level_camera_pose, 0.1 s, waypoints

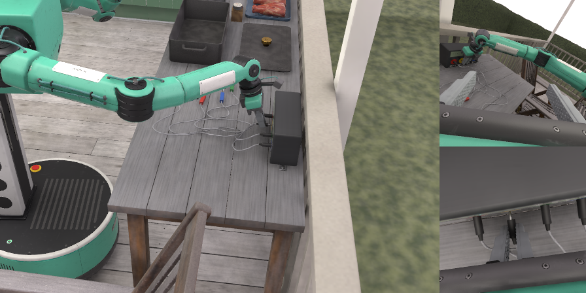R 188 1003 1347, 34 94 -3, -10 1 -100, 11. L -201 726 1698, 40 8 -91, -88 -25 -41, 110. Base. Camera 1054, 3 64 77, 100 -5 0
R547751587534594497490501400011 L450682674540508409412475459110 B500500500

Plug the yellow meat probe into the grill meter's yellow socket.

R549751586535594497490500401000 L450682675540508409412475459110 B501500500
